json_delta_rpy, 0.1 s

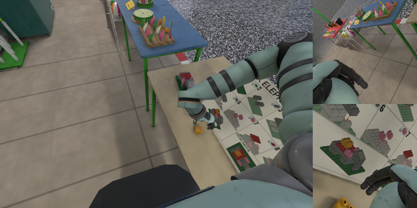R 297 -308 66, 0 -1 -100, -49 -87 1, 49, tips 12 9 105, 18 70 105, 3 70 105. L 332 397 410, 0 0 -100, -96 29 0, 28, tips 13 -11 104, 13 -67 105, 5 -37 62. Base. Camera 113 -22 608, 53 -19 -83, -29 -96 3

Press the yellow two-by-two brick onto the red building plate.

{"right": {"grip": 0.61}, "left": {"position": {"x": -0.4, "y": 0.0, "z": 0.1}}}
